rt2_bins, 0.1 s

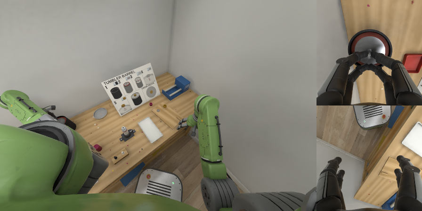R 400 -117 169, 0 0 -100, 18 98 0, 126, tips 18 -74 147, 18 74 147, -18 74 147, -18 -74 147. L 274 779 123, 2 6 -100, -69 -72 -5, 3, tips 18 10 146, 18 -10 146, -18 -7 146, -18 5 146. Base. Camera 104 19 765, 58 13 -80, 22 -98 0

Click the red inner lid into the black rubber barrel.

0 128 128 128 128 128 128 0 128 128 128 128 128 128 128 128 128 128 128 128 128 127 129 128 128 128 243 128 129 128 128 127 128 128 128 128 128 128 128 128 128 128
